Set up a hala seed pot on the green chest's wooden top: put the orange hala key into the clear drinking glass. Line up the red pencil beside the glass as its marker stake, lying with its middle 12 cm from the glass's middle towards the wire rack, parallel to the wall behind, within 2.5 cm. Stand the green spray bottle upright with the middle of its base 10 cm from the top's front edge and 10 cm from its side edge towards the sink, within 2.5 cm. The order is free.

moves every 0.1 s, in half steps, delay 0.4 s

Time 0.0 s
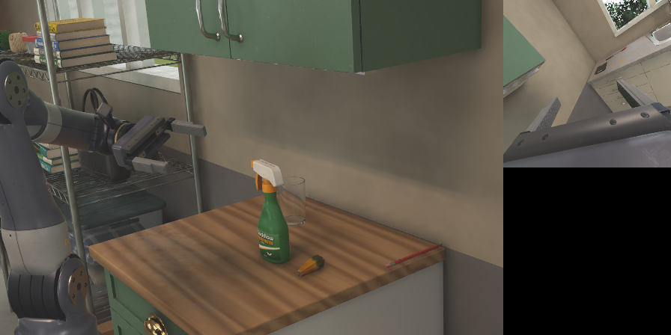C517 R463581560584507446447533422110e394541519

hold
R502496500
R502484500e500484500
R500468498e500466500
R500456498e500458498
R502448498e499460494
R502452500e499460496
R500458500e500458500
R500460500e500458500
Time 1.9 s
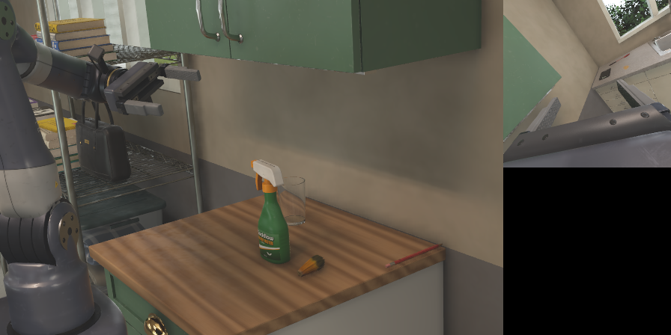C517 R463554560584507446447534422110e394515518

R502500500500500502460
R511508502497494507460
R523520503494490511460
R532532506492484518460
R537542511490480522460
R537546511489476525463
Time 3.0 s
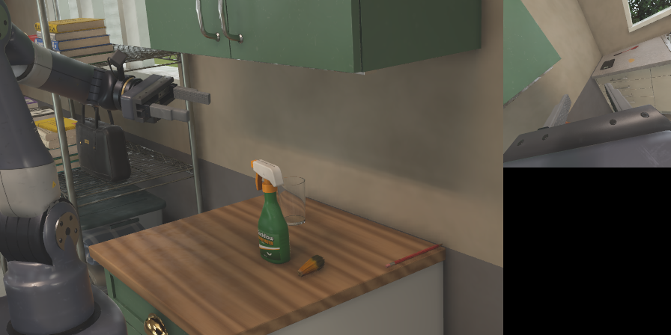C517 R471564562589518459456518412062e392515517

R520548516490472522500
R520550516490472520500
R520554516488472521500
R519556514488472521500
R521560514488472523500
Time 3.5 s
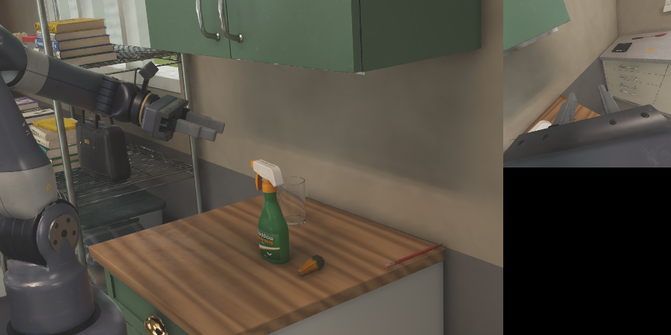C517 R478577566592534480478500402043e387516516

R525564511488472523500
R528566506490470520500
R527568504492470520500
R529572504494470522500
R532574506498468521500
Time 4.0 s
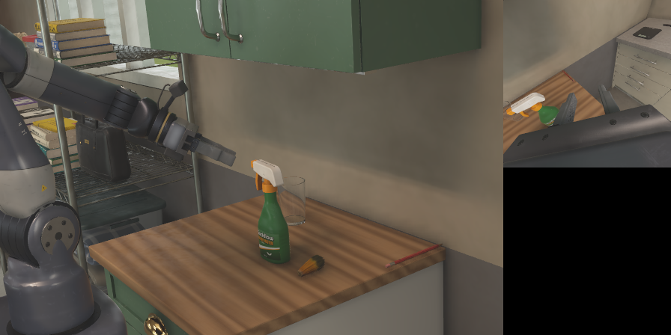C517 R484592571586551498505487401043e386515521

R533574511501468516500
R530574516503466514500
R529576522506464511500
R534576528512466508500
R537578531515466503500
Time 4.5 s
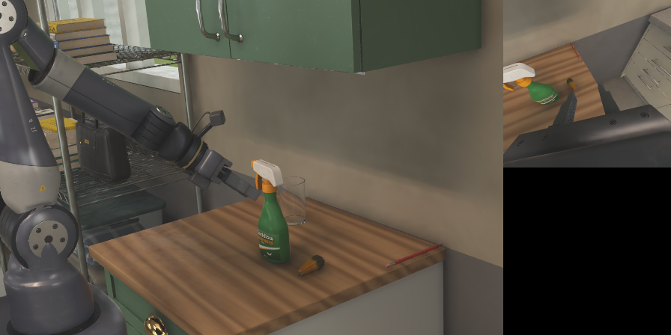C517 R491611573572567517536484408043e397513534

R535580531516466499500
R535582529519470494500
R532580526521474492500
R526564517516480490500
R518548508512488489500
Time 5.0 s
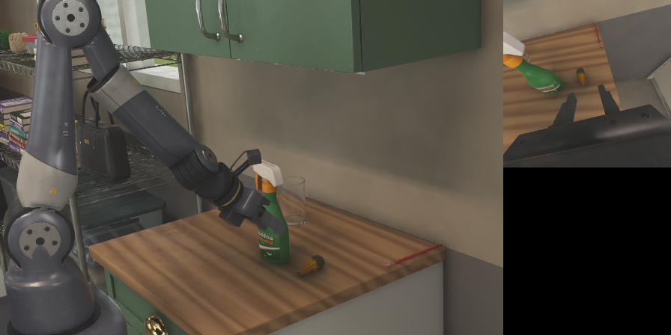C517 R500631579557570542564495423043e426518543

R507524503507494492500
R500506500
hold
hold
hold
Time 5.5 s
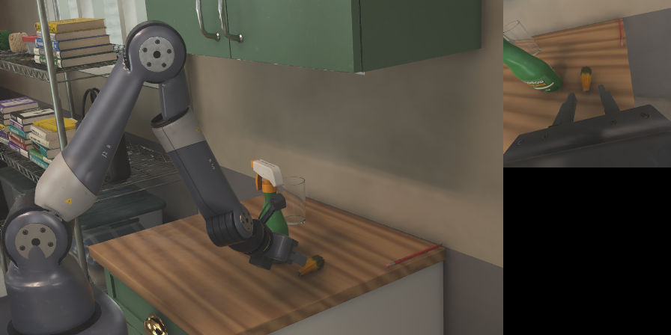C517 R508650585550559564578500438043e457535544

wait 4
R500504510500506500497
R504510520500512500500
R507520531500516500497
R511526534502516500500
R515530534500510500497
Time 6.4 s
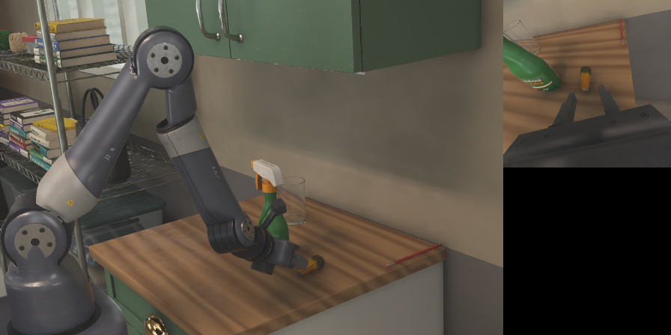C517 R509651585550557565579500439043e458536544

R520530526500506500500
R516524519
R510514510
R505506503
hold
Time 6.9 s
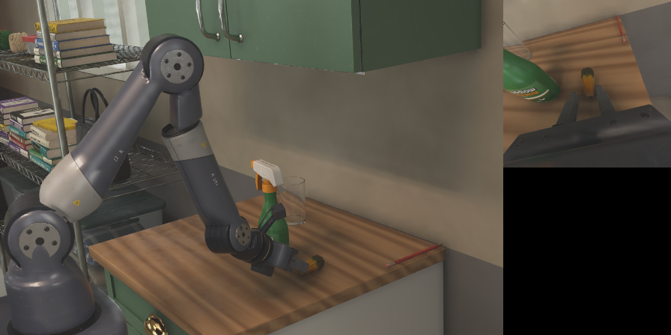C517 R511657593558557559571500430035e461541554

R500500500500500500497
hold
R500500500500500500497
hold
R498500500500498500497
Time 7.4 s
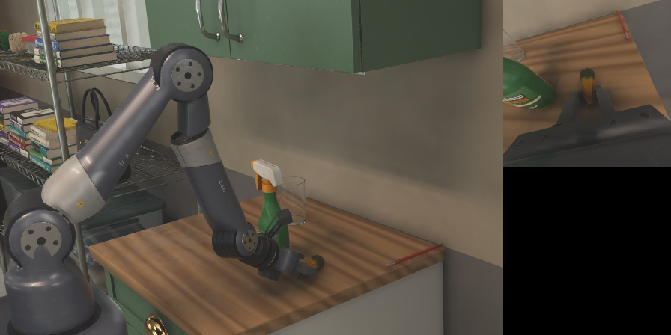C517 R514660596558557558570500429035e464545557

hold
R500500500500500500497
hold
R500500500500500502497
hold
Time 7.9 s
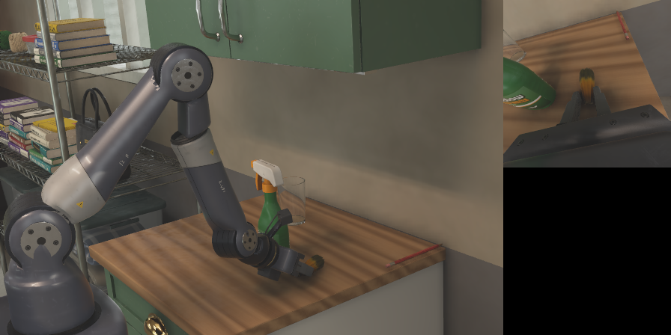C517 R514660596558557558571500429026e464545557

R498500500500500500497
hold
R500500498500500500497
R500500498
R500500498500500500497
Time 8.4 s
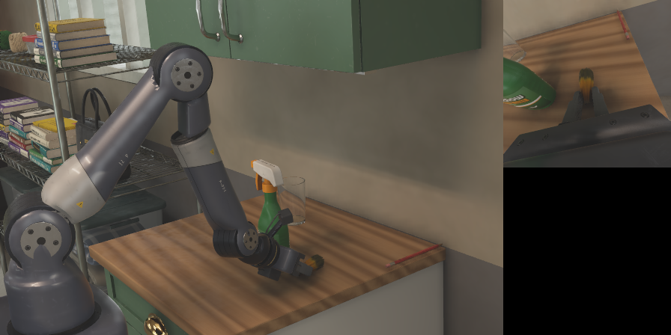C517 R514660596558558558571500429021e464545557

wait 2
R500478500
R504456499502502502500
R519440502503508504500
R536442505505516505500
R553458511508522509500
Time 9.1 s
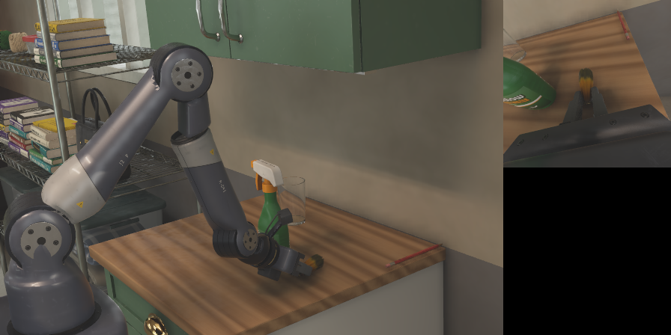C517 R514660596558557558571500429019e464545557

R564474515511528512500
R567478519515530513500
R561478518515530513500
R559476518517530513500
R554474521517530513500
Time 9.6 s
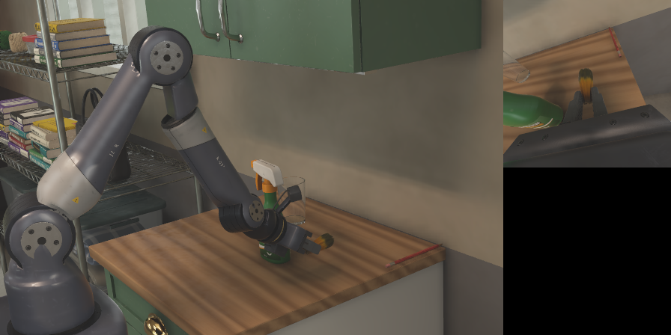C517 R522648597561558554563506422019e456537555

R550470522517530513500
R546468523519528512500
R542468524519528512500
R540468524519528512500
R534468528521526512500
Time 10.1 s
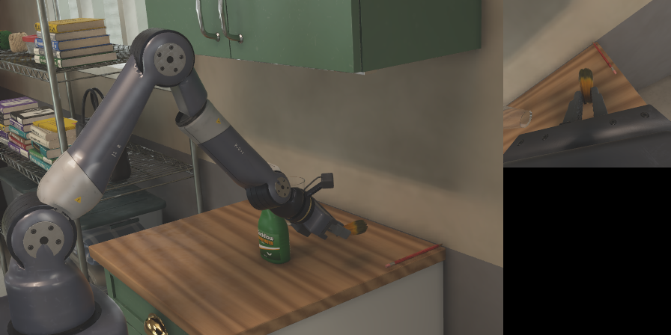C517 R539642603567559544537525410019e456538559

R530468528521526512500
R525468532523526514500
R516470536523524514500
R509472541524522515500
R503474544524522515500
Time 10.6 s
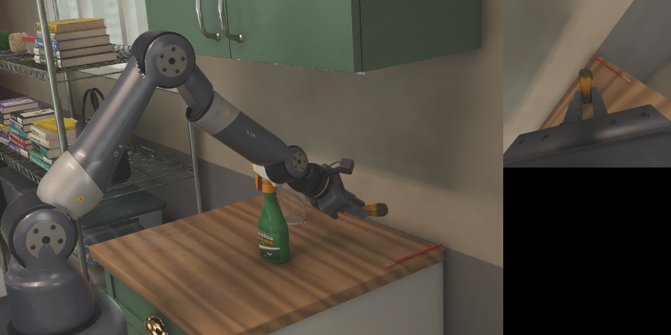C517 R550634610571560537509544411019e456540563

R496478548524522515500
R488482551522522516500
R482484553522522518500
R479488554522522518500
R473490557524524515500
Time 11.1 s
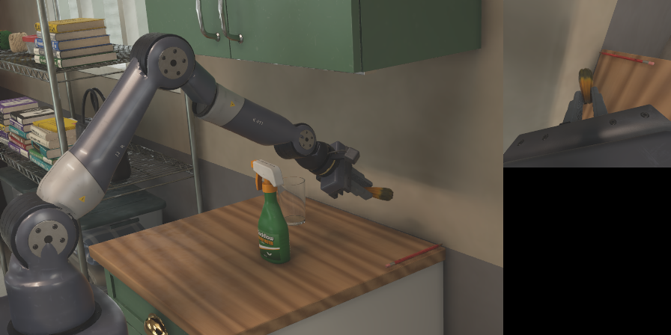C517 R555627621570563535482562424019e455541567

R467490558524524515500
R466488554522524516500
R466488554522524516500
R466490552522524516500
R464490552522526516500
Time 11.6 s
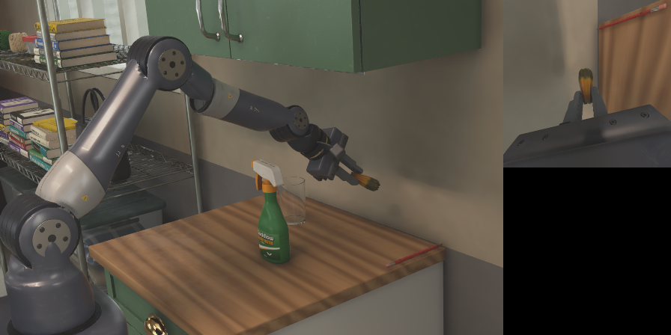C517 R550623636566567534457571445019e452542574

R462488551521528514500
R463488549519526512500
R463486547521526512500
R462486545521528512500
R463486540521528512500
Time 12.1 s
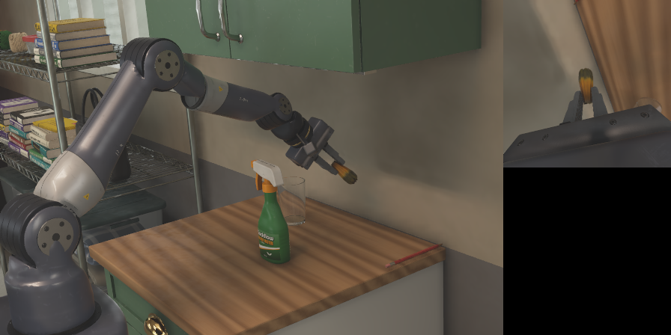C517 R541621651564570533436572472019e448544581

R465488536521526512500
R466488532523526512500
R467490527523526512500
R470492521523526512500
R473494518523526512500
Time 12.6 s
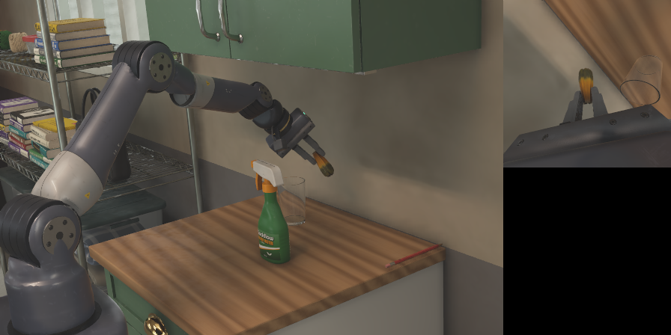C517 R531618664564571530425566504019e443545587

R476496513523524512500
R477500509523524514500
R478500505525524513500
R482502500525522513500
R483502497525522513500
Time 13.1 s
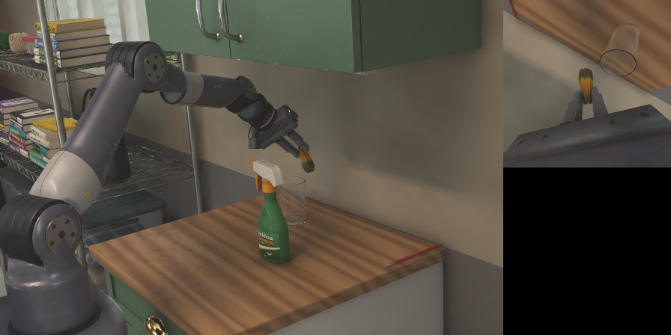C517 R523616672563572530423553536019e439546591

R483502497526524515500
R483502497524524515500
R483502497524522515500
R483502497523522514500
R485502497521522514500
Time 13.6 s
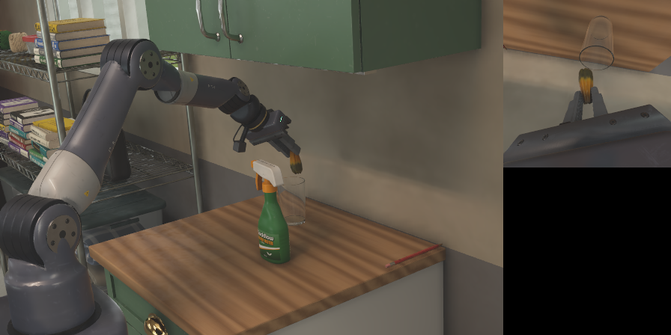C517 R518617674561572533428532562019e437544591

R487502499517518511500
R491500498512512508500
R495498497507506505500
hold
hold
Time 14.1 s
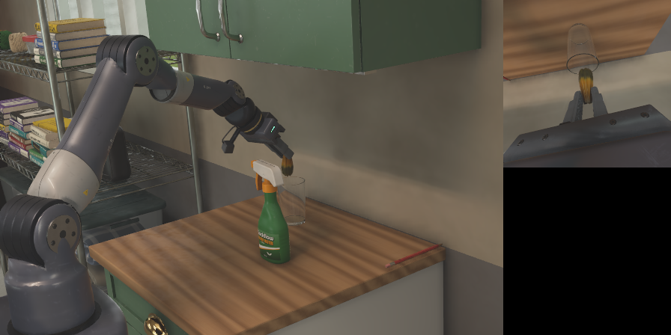C517 R514618674558573536441507581019e436542589

hold
hold
hold
R499498494
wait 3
R509502496497500505500
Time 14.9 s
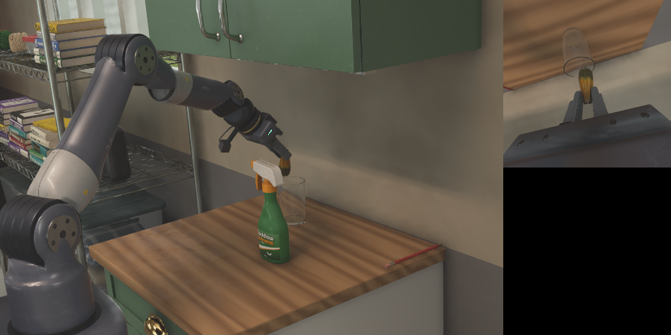C517 R513618674557573537445500584019e436542589

R516508497492500510500
R516516499489500515500
R510522500486500521500
R504528501483500526500
R502532502481500528500
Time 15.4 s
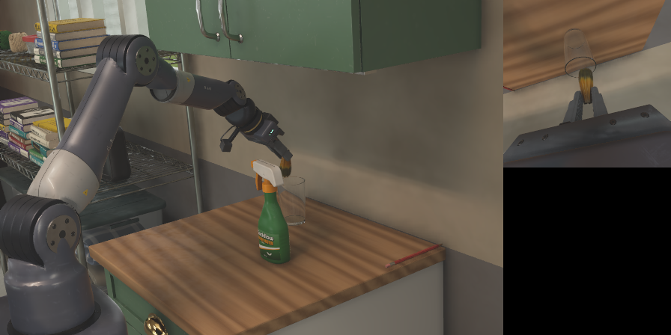C517 R514619674555575536446500584019e436542589

R504534501483500528500
R504532499483500528500
R502530498486500523500
R500528498491500516500
R499530496496500509500
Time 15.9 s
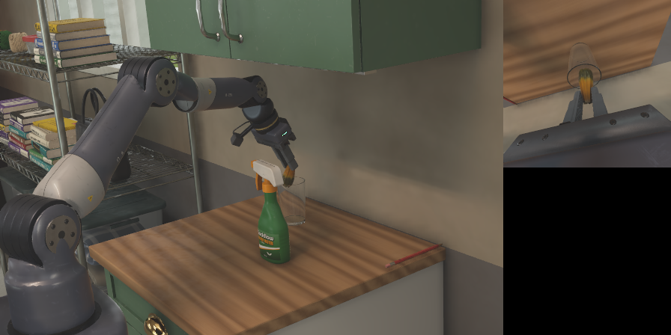C517 R517627674537590523446501584019e444554595

R499536496498500502500
R499540496
R500540498
R500536498
R499530496
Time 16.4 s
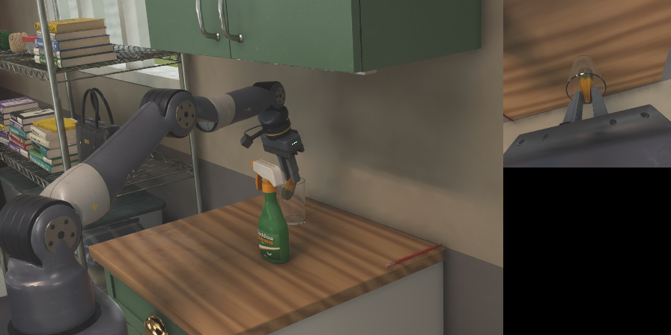C517 R517636675522596514446500584019e451571601

R499520496
R500512498
R500506498
hold
hold
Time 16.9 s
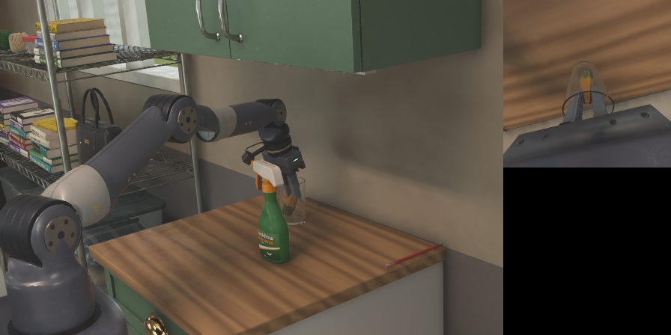C517 R517646675523596514446500584019e452574602

hold
R499496496500500500504
hold
hold
hold
R500492498
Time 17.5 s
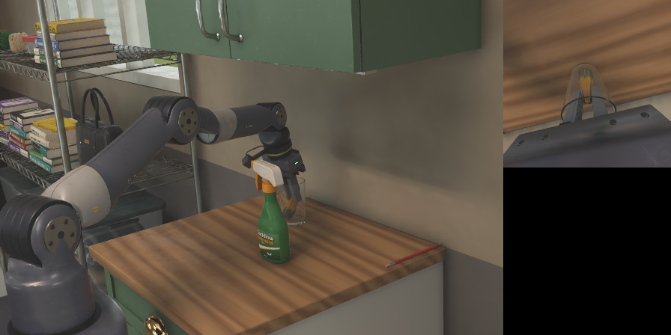C517 R517647675523596514446500584019e452575602

R500482498
R499468496
R500456498
R500448498
R500446498
R499448496
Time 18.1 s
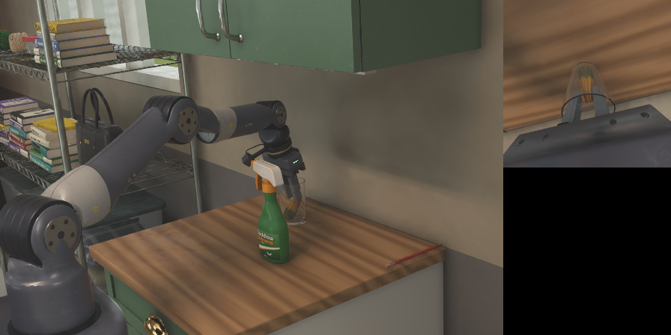C517 R517646675523596514446501584023e452575602

R499452496
R500462498
R500482498
hold
hold
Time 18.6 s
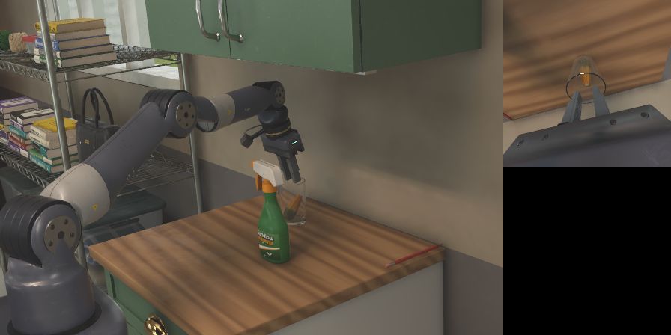C517 R517633675523596514446501584023e451571601

hold
R505496493502506502509
R510494488507516503500
R514492481509524506500
R516490478512528508500
R516490478514532507500
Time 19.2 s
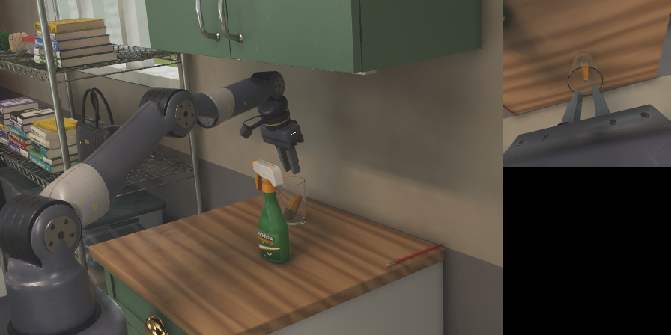C517 R517629675523596514446501584023e451571601

R517490476514532507500
R517492476514532507500
R519492476514534507500
R521494475512534508500
R522496477511532506500
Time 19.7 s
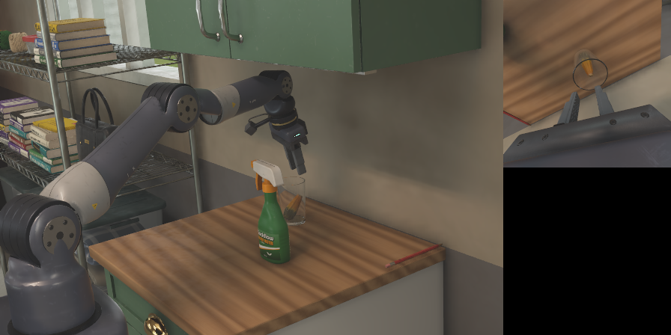C517 R521627671521596518466490594032e453567597

R524498477511534506500
R524500477512534508500
R526504476512534508500
R528506476511534506500
R528506478511534506500
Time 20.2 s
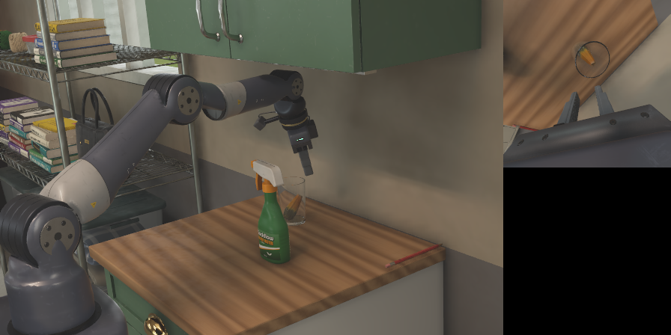C517 R527626665521595523497477597032e455562592

R528508478511532506500
R530510477511534506500
R530510475511534506500
R532510475511534506500
R530512475511532506500
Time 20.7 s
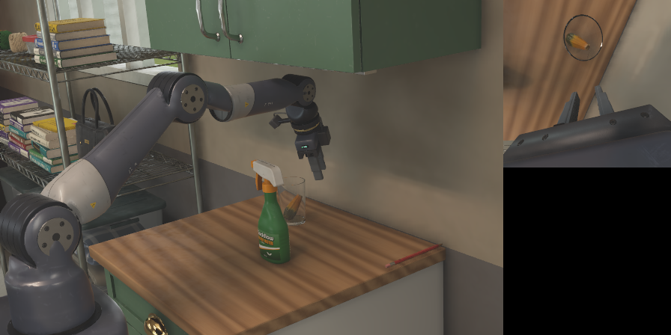C517 R534628659523594527530467590032e458562588

R530512475511532506500
R529510473512534508500
R529508473512534508500
R529508473511534506500
R527510472511534506500
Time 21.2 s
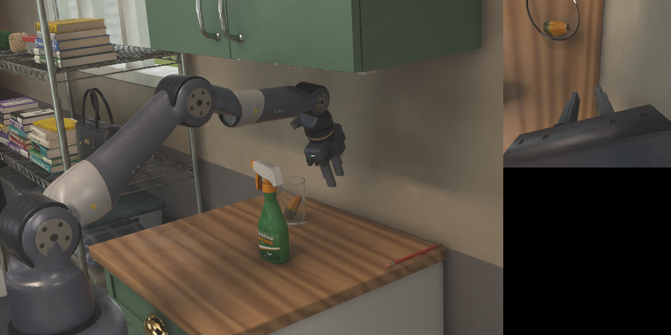C517 R543631653526592529557461572032e462563585

R527510472513532505500
R529510471513532505500
R529510471514534507500
R527510472514534507500
R526510470513532505500
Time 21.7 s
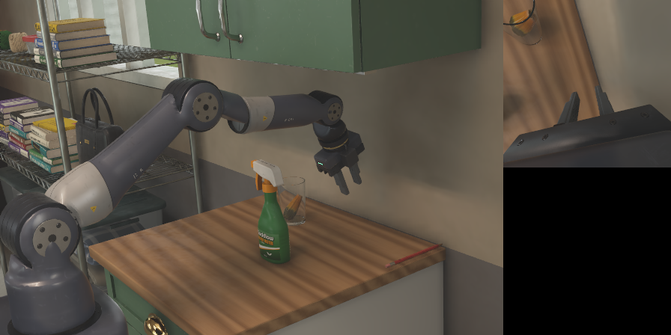C517 R551634647530590531579459545032e465565582

R526510470511532506500
R526508468514532507500
R526508468514534507500
R526508468514532507500
R526510468514532507500
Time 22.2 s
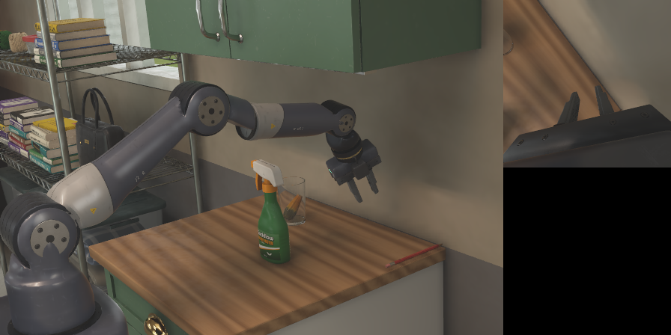C517 R558637639534588533591460513032e469566578

R524510468513532505500
R524508466515534505500
R524508466516532507500
R524508466516532507500
R525510464514532507500
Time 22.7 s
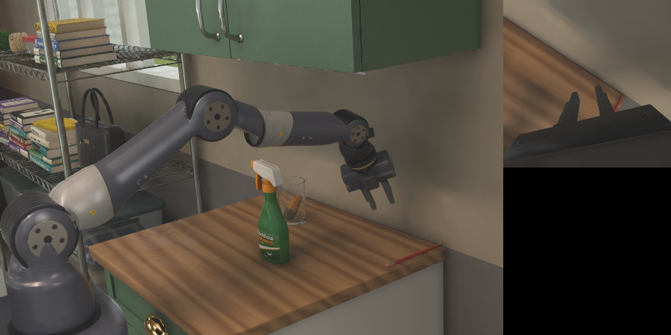C517 R566640631538586533592467480032e472568574

R523508464515532505500
R521508465515532505500
R521508465516532507500
R521508465516532507500
R521508463515530505500
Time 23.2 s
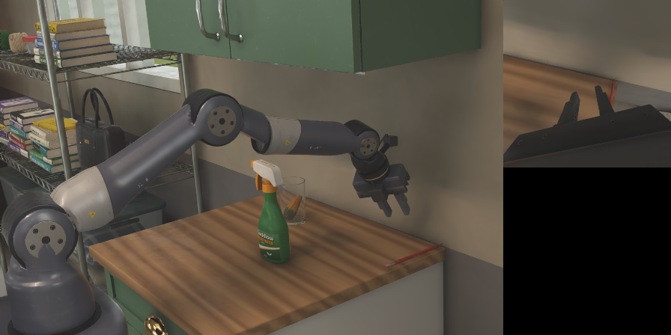C517 R573643622543584533583478449032e475569570

R519508465515528505500
R515506472513524503500
R510504480509518502500
R504500489
hold
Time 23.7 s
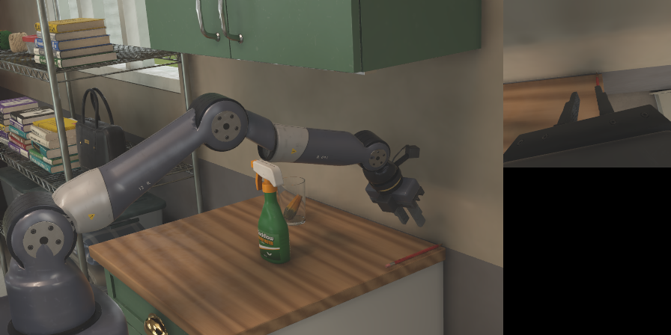C517 R579646613548582532565492424032e477570565

R498498498500500500500
hold
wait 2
R498498500
hold
R498498500
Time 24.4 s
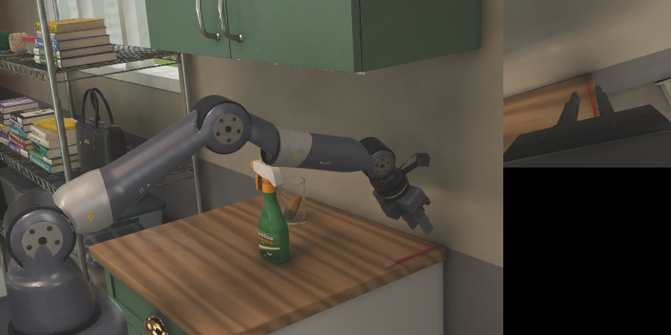C517 R582647608550581531554499416032e478571563

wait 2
R507514505500500500495
R514532509
R519542510500500500495
R519540510
R517536511500500500495
R514532509
R509520506
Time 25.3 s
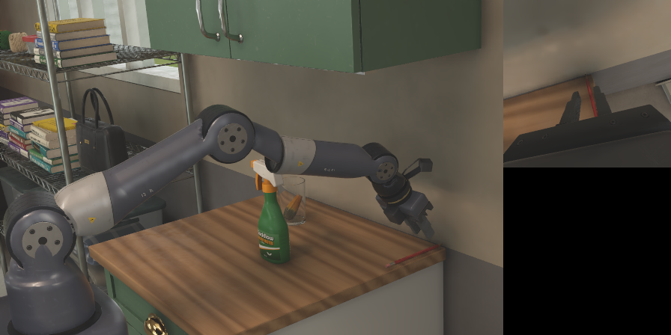C517 R584652610550581531554499416023e480576564

R505512503
hold
hold
hold
R500498498502500500495
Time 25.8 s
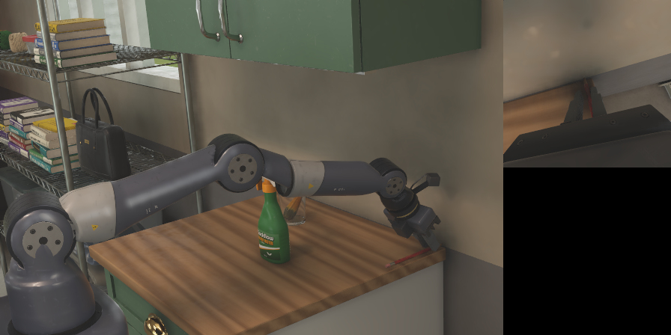C517 R588660613549581531554499416017e483591566

hold
R498498498500500500495
R498498498500500500496
hold
R498498498500500498497
